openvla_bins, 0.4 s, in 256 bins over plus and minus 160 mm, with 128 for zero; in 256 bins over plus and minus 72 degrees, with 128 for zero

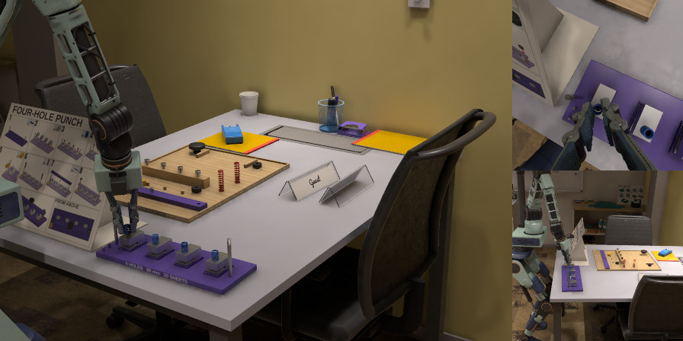R -290 119 1696, 0 77 64, 99 -9 11, 14. Base. Camera 762, -2 -94 -34

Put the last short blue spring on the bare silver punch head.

128 133 130 134 129 124 14 128 128 128
